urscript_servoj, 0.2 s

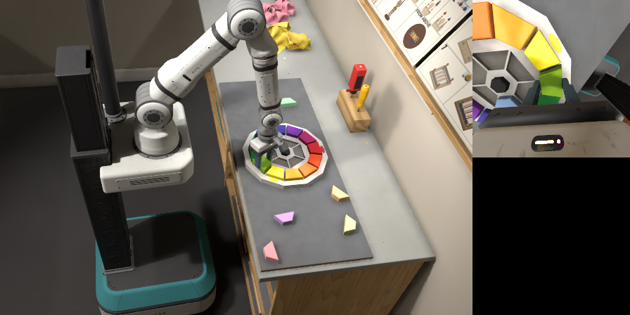R joints 6 36 134 -3 11 59, 428 -43 58, 0 -1 -100, -88 -47 1, 44. Torso joints 524. Base. Camera 26 -1119 1311, 18 65 -74, 98 -20 6
servoj([0.1095, 0.6212, 2.3306, -0.0549, 0.1924, 1.0243])
rq_move(153)
set_torso([0.524])
set_base([0.000, 0.000, 0.0000])

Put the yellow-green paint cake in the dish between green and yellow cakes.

servoj([0.1086, 0.6430, 2.3251, -0.0613, 0.1773, 1.0322])
rq_move(118)
set_base([0.000, 0.000, 0.0002])
